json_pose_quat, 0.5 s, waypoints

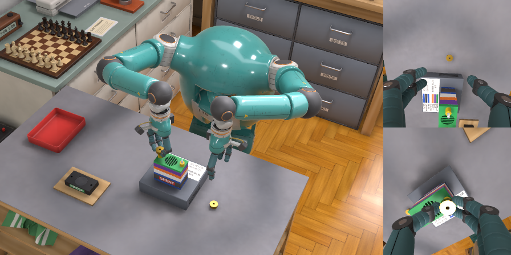R 547 -71 173, 0 -1 -100, -64 -77 0, 17, tips 0 -19 145, 12 16 146, -12 15 146. L 565 126 188, 0 1 -100, 99 -14 0, 71, tips 0 45 146, 12 -44 147, -12 -44 146. Base. Camera 1637 357 1366, -70 -21 -68, -32 95 3
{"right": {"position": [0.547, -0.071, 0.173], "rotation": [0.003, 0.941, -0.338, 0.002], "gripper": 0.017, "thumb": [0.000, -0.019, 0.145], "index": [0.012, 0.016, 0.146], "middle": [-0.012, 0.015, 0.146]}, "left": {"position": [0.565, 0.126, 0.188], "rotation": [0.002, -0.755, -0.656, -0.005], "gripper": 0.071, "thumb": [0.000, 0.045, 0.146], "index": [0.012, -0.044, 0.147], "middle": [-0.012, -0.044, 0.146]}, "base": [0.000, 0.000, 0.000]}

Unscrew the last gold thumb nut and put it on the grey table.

{"right": {"position": [0.542, -0.101, 0.196], "rotation": [0.002, 0.906, -0.422, 0.001], "gripper": 0.002, "thumb": [0.000, -0.008, 0.141], "index": [0.012, 0.007, 0.143], "middle": [-0.012, 0.009, 0.144]}, "left": {"gripper": 0.072, "middle": [-0.012, -0.044, 0.147]}}
